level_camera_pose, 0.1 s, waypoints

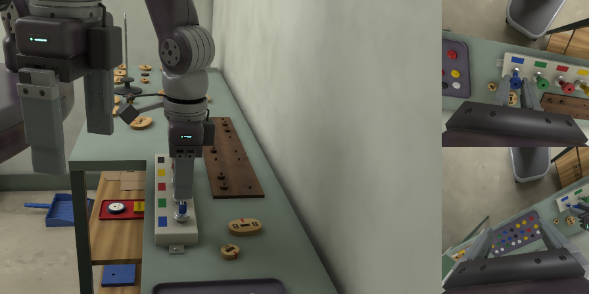R -136 178 422, 0 100 0, 20 0 98, 94. L -44 349 654, -1 100 1, -13 -1 99, 25. Base. Camera 442, 2 39 92, 100 -5 0
R466545355500600500520500598094 L489587413499600501487499599025 B500500500

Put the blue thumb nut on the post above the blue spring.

R466545356500600500520500598094 L489587413499600501487499599020
